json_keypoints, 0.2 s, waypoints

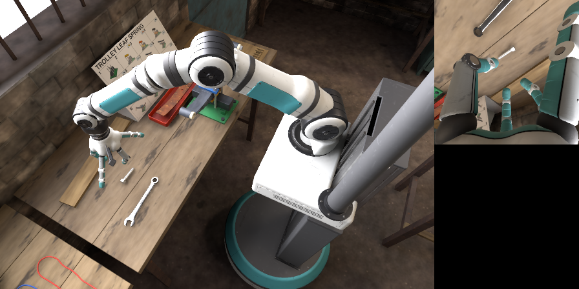R 653 279 1016, -1 -1 -100, 100 -2 -1, 59, tips 0 -37 147, 112 -36 130, 22 31 147, -23 30 147, -112 -36 130. Base. Camera 94 580 1923, 24 -47 -85, -89 -45 0
{"arm": {"points": [653.9, 279.9, 1136.1, 613.6, 279.6, 1016.4, 692.4, 277.9, 1015.8], "thumb": [0.0, -37.2, 147.0], "index": [112.1, -36.4, 129.9], "middle": [21.7, 30.5, 146.8], "ring": [-22.5, 30.2, 146.5], "little": [-112.1, -36.3, 129.6]}, "base": [0.0, 0.0, 0.000]}

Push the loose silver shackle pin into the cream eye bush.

{"arm": {"points": [654.5, 279.0, 1077.8, 614.9, 280.1, 957.9, 693.8, 277.7, 957.8], "thumb": [0.0, -37.4, 147.0], "index": [113.8, -36.9, 129.0], "middle": [22.1, 30.9, 146.7], "ring": [-22.5, 30.7, 146.1], "little": [-112.4, -36.4, 129.3]}, "base": [0.0, 0.1, 0.000]}
